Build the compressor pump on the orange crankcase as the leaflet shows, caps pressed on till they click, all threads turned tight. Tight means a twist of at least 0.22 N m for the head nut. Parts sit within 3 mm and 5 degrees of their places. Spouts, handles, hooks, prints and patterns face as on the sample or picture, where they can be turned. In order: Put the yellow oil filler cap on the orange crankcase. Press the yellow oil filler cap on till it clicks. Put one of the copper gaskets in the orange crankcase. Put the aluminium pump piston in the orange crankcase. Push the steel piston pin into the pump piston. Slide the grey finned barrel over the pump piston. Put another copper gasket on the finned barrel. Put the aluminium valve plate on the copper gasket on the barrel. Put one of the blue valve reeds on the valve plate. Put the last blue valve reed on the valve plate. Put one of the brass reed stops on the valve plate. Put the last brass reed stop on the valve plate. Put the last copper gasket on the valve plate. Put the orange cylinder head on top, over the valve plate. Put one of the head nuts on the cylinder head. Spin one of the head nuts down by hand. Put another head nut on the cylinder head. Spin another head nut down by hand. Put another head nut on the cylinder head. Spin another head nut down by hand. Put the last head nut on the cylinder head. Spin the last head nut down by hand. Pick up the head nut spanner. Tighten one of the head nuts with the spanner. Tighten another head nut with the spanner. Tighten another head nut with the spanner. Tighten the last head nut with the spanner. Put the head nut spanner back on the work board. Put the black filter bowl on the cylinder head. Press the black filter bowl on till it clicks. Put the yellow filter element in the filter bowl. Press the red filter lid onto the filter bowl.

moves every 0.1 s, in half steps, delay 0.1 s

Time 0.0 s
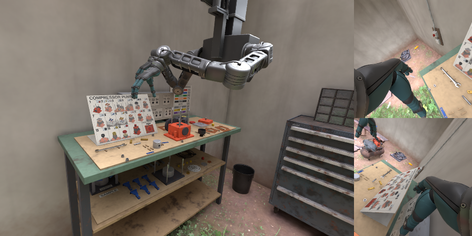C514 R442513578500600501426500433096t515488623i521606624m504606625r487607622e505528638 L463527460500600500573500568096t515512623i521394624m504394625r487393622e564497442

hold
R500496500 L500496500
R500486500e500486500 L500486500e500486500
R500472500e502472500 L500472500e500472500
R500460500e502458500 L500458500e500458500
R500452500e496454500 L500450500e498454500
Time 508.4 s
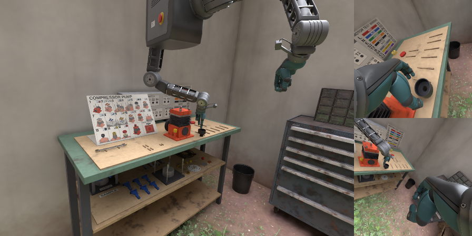C514 R603512424500600501521499598006t517531606i518562607m507544574r490540566e599398456 L547584547499600500497500400068t515495624i524411625m506412625r490460566e461509540

L510512502
L518524504e526502511
L518534504e531502521
L512538504502500498500e528500517
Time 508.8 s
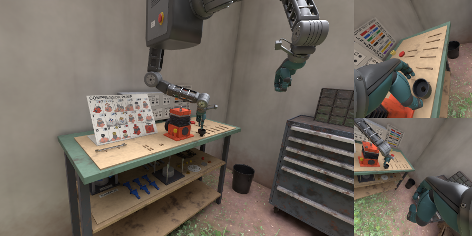C514 R603512424500600501521500598006t517531606i518562607m507544574r490540566e599398456 L549586548499600500497500400068t515495624i524411625m506412625r490460566e464509541

L504538502
L500534498
L500520500
hold
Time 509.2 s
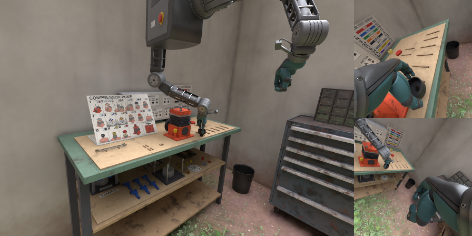C514 R603512424500600501521499598006t517531606i518562607m507544574r490540566e599397456 L550594548499600501497501400068t515495624i524411625m506412625r490460566e468510542

hold
L500500500
Lt500494500i500505500m500505500
hold
Lt500494500i500505500m500505500
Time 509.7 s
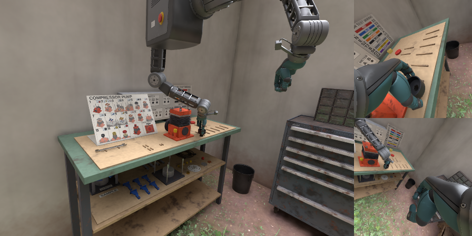C514 R603512424500600501521499598006t517531606i518562607m507544574r490540566e599397456 L550595548499600501496501400066t515494624i524413625m506413625r490460566e469510542

Lt500495500i500505500m500505500
Lt500496500i500505500m500505500
Lt500496500i500505500m500505500
Lt500501500i500501500m500502500
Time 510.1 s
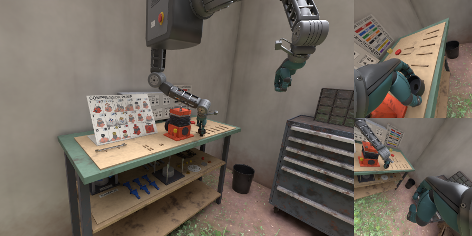C514 R603512424500600501521499598006t517531606i518562607m507544574r490540566e599397456 L550595548499600501496501400052t515487624i524420625m506420625r490460566e469510542

Lt500493500i500503500m500503499r500500499
Lt501484498i499506499m500506498r500500497
Lt501478497i499509499m500508498
Lm500509498r500500497
Lt501479497i499511499m500511498r500500497
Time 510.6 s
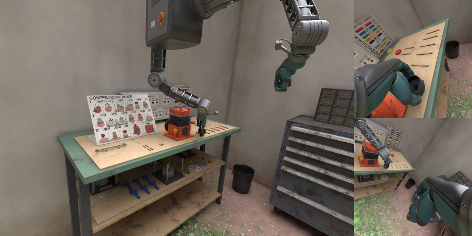C514 R603512424500600501521499598006t517531606i518562607m507544574r490540566e599397456 L550595548499600501496501400049t515485624i523421625m506421625r490460563e469510542

L500498500
L500492500r500500497
L500482500
L500468500t501479496r500499497
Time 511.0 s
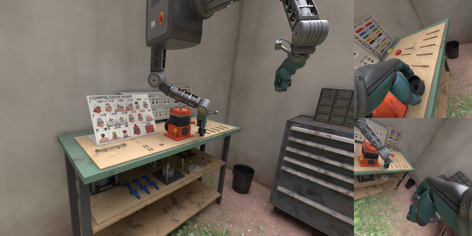C514 R603512424500600501521499598006t517531606i518562607m507544574r490540566e599397456 L550594548499600501496501400049t515485625i523421625m506422625r490459560e468510542

L500456500
L500452500
L500454500r500499498
L500466500
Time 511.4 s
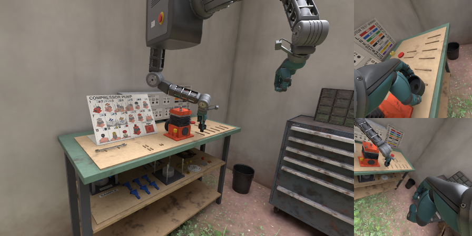C514 R603512424500600501521499598006t517531606i518562607m507544574r490540566e599397456 L550584548500600501497501400049t515485624i523421625m506422625r490458557e465509543

L500478500
L500490500
L500496500
hold
